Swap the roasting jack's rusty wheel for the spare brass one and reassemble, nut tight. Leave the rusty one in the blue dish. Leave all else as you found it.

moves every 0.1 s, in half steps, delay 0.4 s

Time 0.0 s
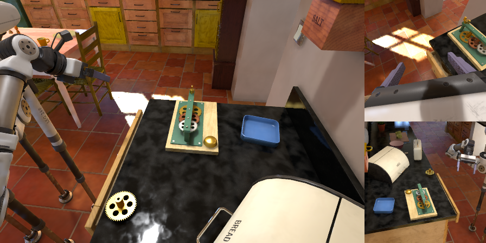C541 R424583407540565565589489456110e396599296

hold
B500503500
B500509500
B500519500
B500528500
B500535500
B500538500
B500538500
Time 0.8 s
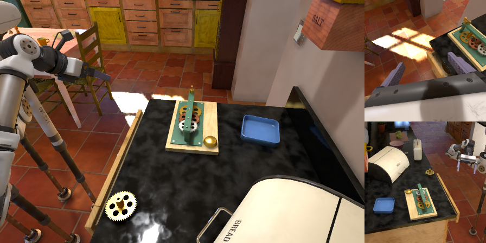C541 R425583409540565565589489456110e397599299

B500535500
B500529501
B500521501
B500512500
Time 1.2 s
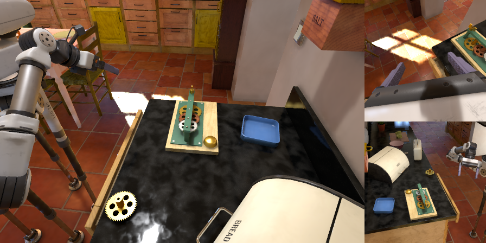C541 R429583424540565565589489456110e401599313

hold
hold
hold
hold
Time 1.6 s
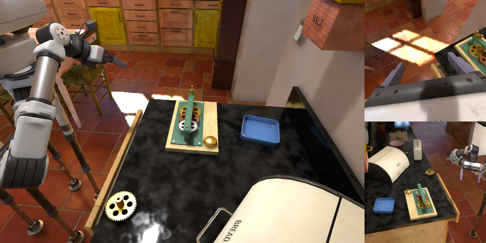C541 R432583433540565565589489456110e404599322

hold
R511500500496498501460
R527502501490496504460
R552504501480494509460
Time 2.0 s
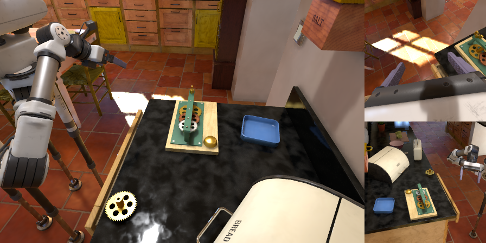C541 R432583433540565565589489456110e404599322

R574504502472492512500
R586504500468490513500
R591504501465488513460
R592502500465488513460
R595502500463488515467
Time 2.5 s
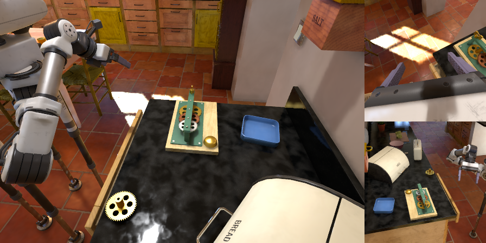C541 R439584433535572560591489460105e410593326

R595502500463490515500e559442571
R595502500465488513500
R595500500465488513500
R595500497465488513500
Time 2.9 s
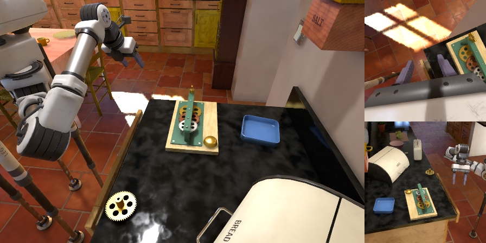C541 R455584433524586546595490470054e419583333

R590500499465490513500
R585500499466490512500
R565498499473492508500
R544498498483494503500
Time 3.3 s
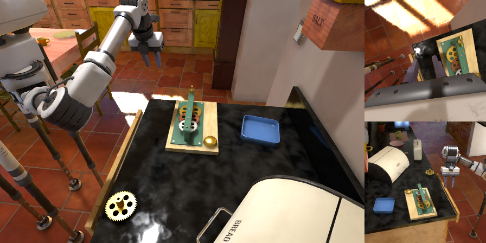C541 R476585433509597522598495481036e433570353

R521500498493498502500
hold
hold
R500500500
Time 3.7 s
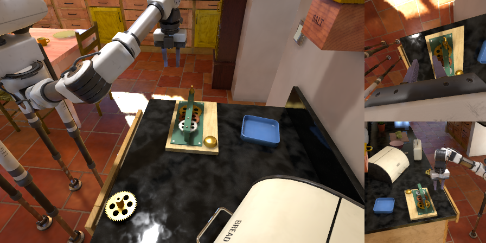C541 R491585433500600502599500488036e439564368

hold
hold
hold
R507506501
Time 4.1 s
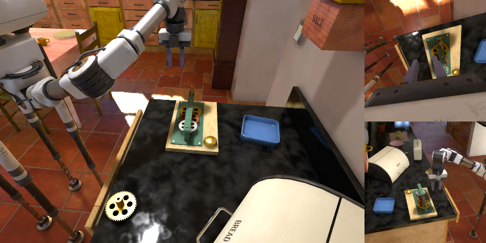C541 R493585432500600500599500488036e440564369

R517516500
R531534499
R545548499
R557560499
R559568499
R549570498e513518513
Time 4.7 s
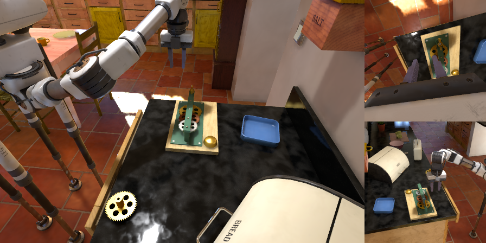C541 R496588432500600500599500488036e441565370

R534566499499498499500e507512504
R516550498e503508497
R506534500500500500500e503514494
R500516500
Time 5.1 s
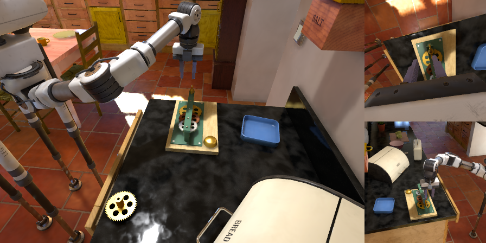C541 R507601432499600500599501488036e444571373

hold
hold
R500500500
hold
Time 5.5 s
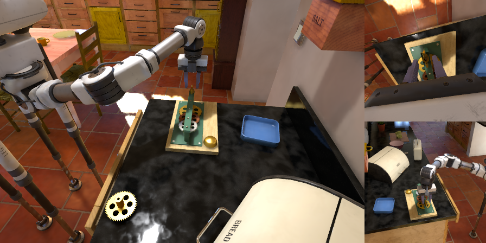C541 R509609432500600500599500489036e445573373

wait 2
R501508499
R500518497
R501524496
R501522496
R501514499
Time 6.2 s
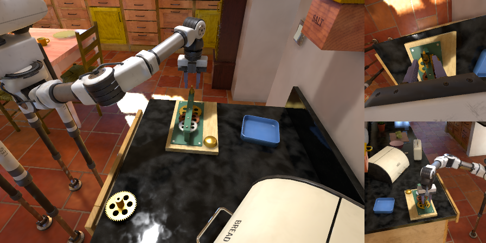C541 R509609432500600500599500489036e445573372

hold
hold
R500500500500500500465
hold
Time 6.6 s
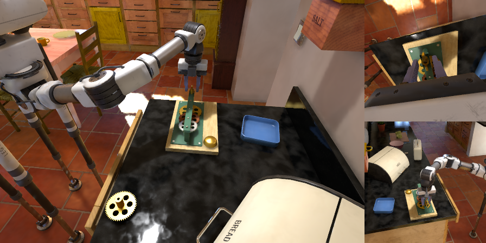C541 R509613431500600500599500489036e445575371

hold
hold
hold
hold
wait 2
